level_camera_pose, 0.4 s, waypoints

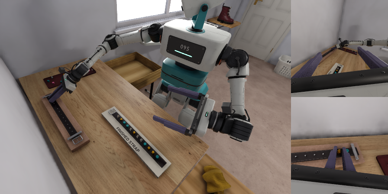R -505 646 630, -70 61 -37, -46 0 89, 18. L 101 389 391, -88 7 46, 42 -33 85, 128. Base. Camera 692, 5 68 73, 100 -8 0
R374662407430561463454500589018 L525597348412507546542467585128 B500500500

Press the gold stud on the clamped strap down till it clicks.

R374657407
